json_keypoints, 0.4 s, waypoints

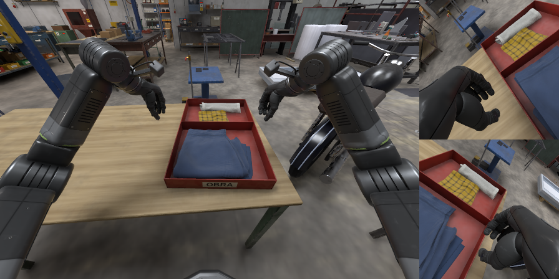R 599 -203 1003, 0 12 -99, 100 6 1, 25, tips 15 27 124, 21 67 125, 4 67 125, -13 67 121, -28 69 109. L 609 177 1003, 0 -9 -100, -99 11 -1, 26, tips 15 -26 124, 21 -67 125, 4 -67 125, -12 -67 121, -28 -69 109. Base. Camera 167 -1 1271, 74 -1 -67, -1 -100 0
{"right": {"points": [599.0, -217.0, 1122.5, 576.3, -204.1, 1003.1, 621.7, -201.4, 1003.5], "thumb": [14.9, 26.6, 124.1], "index": [20.9, 67.0, 125.0], "middle": [4.0, 67.2, 125.0], "ring": [-12.5, 67.1, 121.3], "little": [-27.7, 69.4, 108.9]}, "left": {"points": [609.1, 187.6, 1122.6, 586.1, 179.8, 1002.9, 631.8, 174.8, 1003.2], "thumb": [15.1, -26.4, 123.9], "index": [20.9, -67.5, 124.9], "middle": [3.6, -67.4, 125.4], "ring": [-12.1, -67.3, 121.5], "little": [-27.7, -69.1, 109.4]}, "base": [0.0, 0.0, 0.000]}

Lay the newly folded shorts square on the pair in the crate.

{"right": {"points": [587.7, -231.1, 1131.0, 564.4, -219.8, 1011.7, 609.6, -217.0, 1011.7], "thumb": [14.9, 26.7, 124.1], "index": [21.0, 66.9, 125.0], "middle": [3.7, 67.9, 125.0], "little": [-27.6, 69.4, 108.8]}, "left": {"points": [601.6, 197.1, 1131.1, 574.8, 189.7, 1012.1, 620.3, 184.8, 1011.0], "thumb": [15.1, -26.6, 123.9], "index": [20.9, -68.0, 125.2], "middle": [3.7, -67.3, 125.5], "ring": [-12.1, -67.4, 121.5], "little": [-27.8, -68.3, 109.6]}, "base": [0.2, 0.1, 0.000]}
